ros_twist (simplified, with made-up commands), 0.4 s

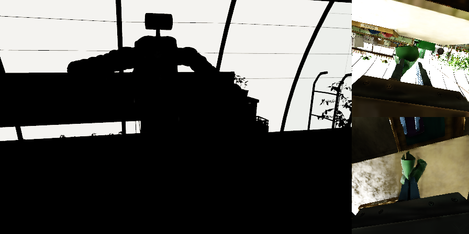R 760 -103 1097, 0 0 -100, 0 100 0, 2. L 624 -68 964, 97 -5 -23, 5 100 0, 32. Base. Camera 2050 -315 1282, -95 22 -23, 22 97 1

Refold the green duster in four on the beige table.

right_twist: {linear: {x: 0.001, y: -0.001, z: -0.001}, angular: {x: 0.00, y: 0.00, z: 0.00}}
right_gripper: {position: 0.000}
left_twist: {linear: {x: 0.057, y: -0.096, z: 0.040}, angular: {x: -0.03, y: -0.48, z: -0.01}}
left_gripper: {position: 0.029}
cmd_vel: {linear: {x: 0.000, y: 0.000}, angular: {z: 0.000}}
